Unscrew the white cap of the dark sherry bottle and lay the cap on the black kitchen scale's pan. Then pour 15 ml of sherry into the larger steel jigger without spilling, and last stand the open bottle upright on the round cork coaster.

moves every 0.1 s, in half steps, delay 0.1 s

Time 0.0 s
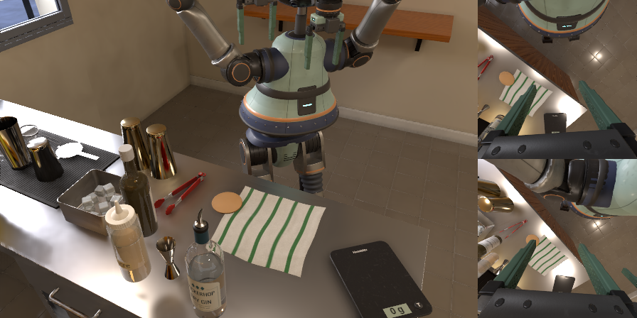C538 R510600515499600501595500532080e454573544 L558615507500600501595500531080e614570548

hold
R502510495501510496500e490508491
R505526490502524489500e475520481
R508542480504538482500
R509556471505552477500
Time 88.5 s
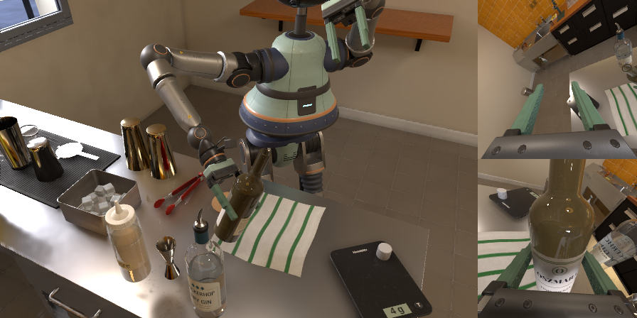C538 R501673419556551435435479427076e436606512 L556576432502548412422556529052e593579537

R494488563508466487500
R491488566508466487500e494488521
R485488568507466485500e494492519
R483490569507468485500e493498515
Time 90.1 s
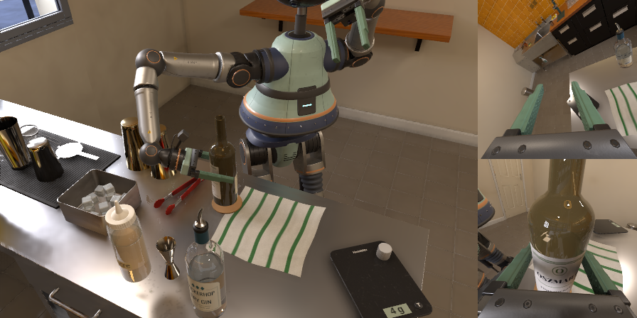C538 R492675461596528499499500400076e430614518 L556576433502548412422556529052e593579537

R501494497
R502484493501504502500
R505474484499508504500
R510472467498516507500
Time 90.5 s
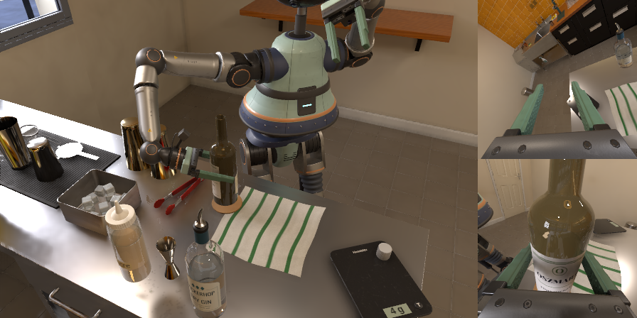C538 R493673459595530496496500400076e431612519 L555576432502548412422556529052e593579537

R514478453499524509500e511470501
R516486442498528513500e513470500
R518490435497532516500e512474498
R517494433497534516500e509480497
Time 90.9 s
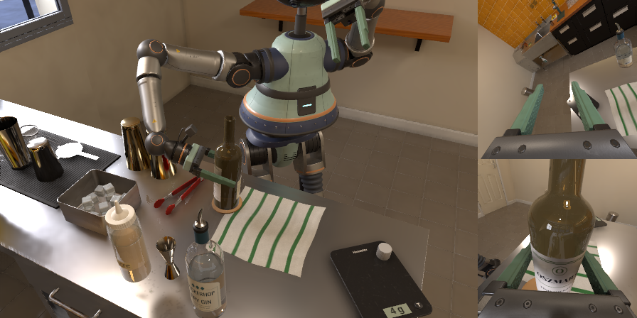C538 R496671447589538477476497403076e433606519 L556576432502548412422556529052e593579537

R517498431495536516500e511484494
R515500432494534515500e511490490
R513500432493534515500e510494486
R511500433491536516500e511498482
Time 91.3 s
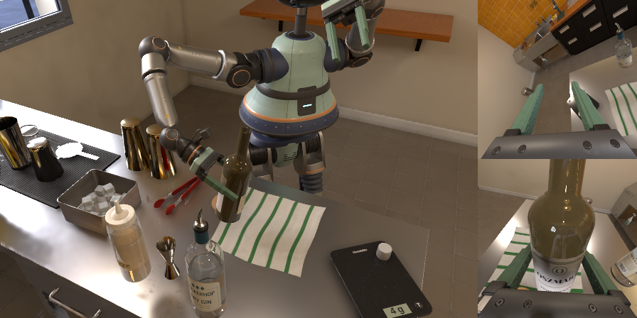C538 R500672430573547451450488414076e435604516 L555576432502548412422556529052e593579537

R512500435491536516500e511504477
R506502439493534515500
R501500442491534516500
R495498447491534516500 L501498502
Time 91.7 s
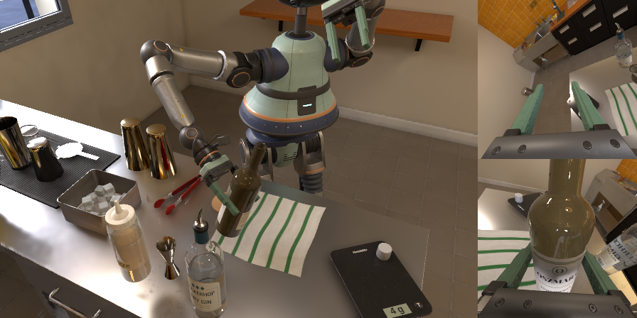C538 R501674418555551434434478428076e436607511 L556576432502548412422556529052e593578537

R488494451490534514500
R481492458490534514500
R475492464490536514500
R467490471489536512500
